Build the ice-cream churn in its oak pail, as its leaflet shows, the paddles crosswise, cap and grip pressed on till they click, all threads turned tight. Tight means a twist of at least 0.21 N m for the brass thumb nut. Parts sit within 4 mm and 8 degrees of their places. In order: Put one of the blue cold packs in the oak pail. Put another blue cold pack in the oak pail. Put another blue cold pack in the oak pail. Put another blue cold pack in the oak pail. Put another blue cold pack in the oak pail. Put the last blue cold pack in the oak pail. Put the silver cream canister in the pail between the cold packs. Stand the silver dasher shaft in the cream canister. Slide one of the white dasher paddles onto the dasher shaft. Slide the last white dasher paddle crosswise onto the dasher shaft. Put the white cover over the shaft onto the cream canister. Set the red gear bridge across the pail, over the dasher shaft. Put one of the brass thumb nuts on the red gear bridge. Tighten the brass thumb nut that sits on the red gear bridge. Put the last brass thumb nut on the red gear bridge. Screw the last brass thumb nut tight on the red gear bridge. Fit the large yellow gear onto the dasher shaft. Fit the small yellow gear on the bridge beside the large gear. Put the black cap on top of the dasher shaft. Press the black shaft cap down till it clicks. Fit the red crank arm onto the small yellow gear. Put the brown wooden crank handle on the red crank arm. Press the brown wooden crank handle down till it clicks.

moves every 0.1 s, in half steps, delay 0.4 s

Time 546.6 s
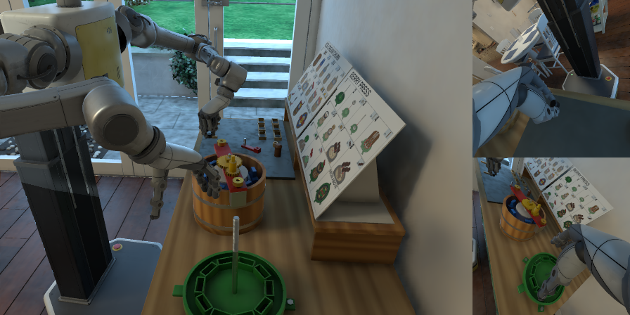C530 R480603383500600500578500563104t509490633i525612635m506613635r489613631e378551343 L482641536500600500572500569005t516465634i517435636m507452568r489454561e466583626

L524426393
L526426393
L526426393
L524426393
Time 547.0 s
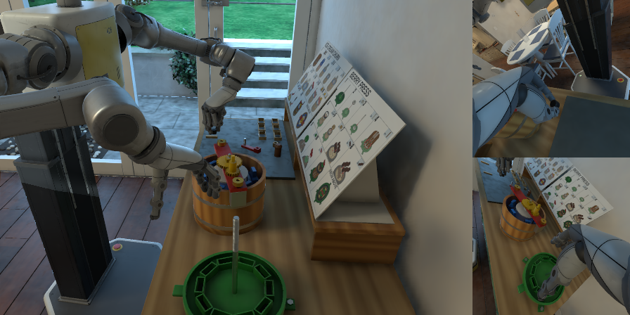C530 R480603383500600500578500563104t509490633i525612635m506613635r489613631e378551343 L489624510500600501573500569006t516465634i517435636m507451568r489453560e483583607

L524426395
L524426395498502498500
L524436403
L519452415
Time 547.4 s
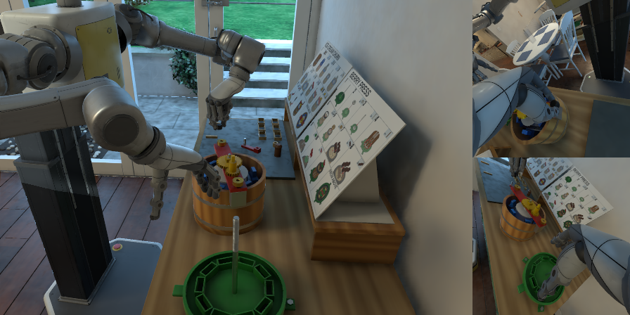C530 R480603383500600500578500563104t509490633i525612635m506613635r489613631e377551343 L494609487500600501573500569006t516465634i517435636m507451568r489453560e497577584

L517482435
L512518454
L507554476e495524478
L502580492
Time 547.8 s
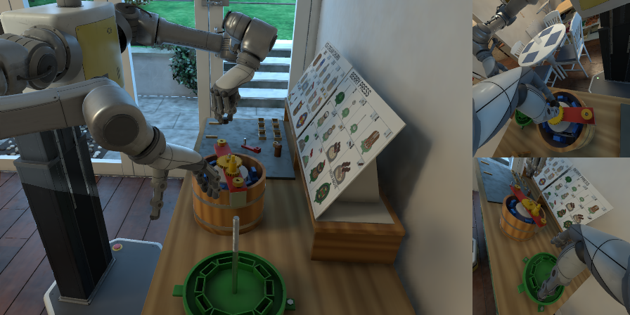C530 R480603383500600500578500563104t509490633i525612635m506613635r489613631e377551343 L500594465500600501573500568006t516465634i517435636m507451568r489453560e504567561

L502582500
L500566502
L498540504
L496518504
